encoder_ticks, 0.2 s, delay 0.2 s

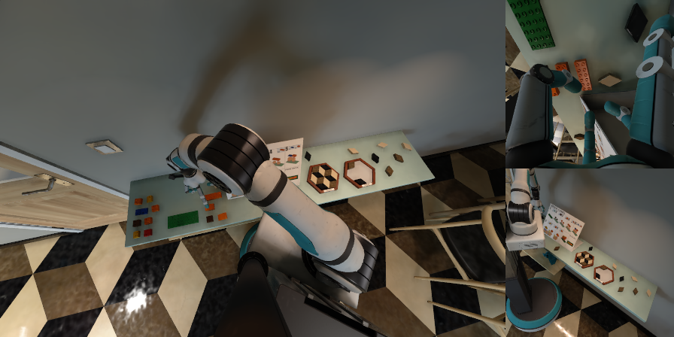R joints -81 50 91 0 45 108, 147 552 133, -2 -10 -99, 89 -46 3, 48, tips 0 -32 133, 110 -35 132, 19 26 133, -19 26 133, -113 -36 129. Torso joints 864. Base. Camera -5 216 936, 38 16 -91, 40 -92 0
1128,2622,3080,2053,2557,3279,48,0,-32,133,110,-35,132,19,26,133,-19,26,133,-113,-36,129,864,0,0,2048

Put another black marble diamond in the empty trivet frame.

1161,2803,2856,2058,2677,3309,48,0,-32,133,113,-37,129,19,26,133,-19,26,133,-113,-36,129,864,0,0,2048
